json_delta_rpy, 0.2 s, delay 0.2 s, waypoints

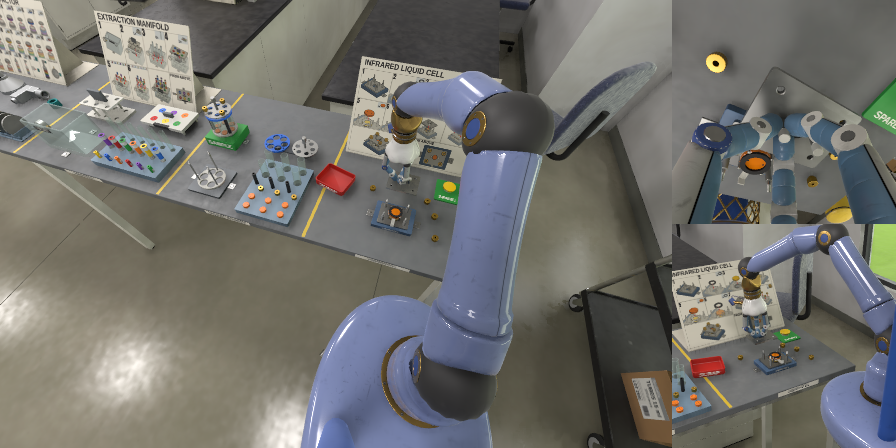R 583 76 86, -2 -11 -99, -12 -99 11, 2, tips 0 -10 146, 8 5 146, -7 4 146. Base. Camera 8 164 702, 52 10 -85, 18 -98 0

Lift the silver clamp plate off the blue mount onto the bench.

{"arm": {"position": {"x": 10.7, "y": -3.1, "z": -55.0}, "rotation": {"roll": 0.8, "pitch": 0.2, "yaw": -0.6}, "grip": 0.00, "thumb": {"thumb_x": 0.0, "thumb_y": 12.7, "thumb_z": -7.1}, "index": {"index_x": -14.9, "index_y": -9.8, "index_z": -10.8}, "middle": {"middle_x": 14.1, "middle_y": -9.7, "middle_z": -10.0}}, "base": {"forward": -0.4, "left": -0.1, "turn_left": 0.0}}
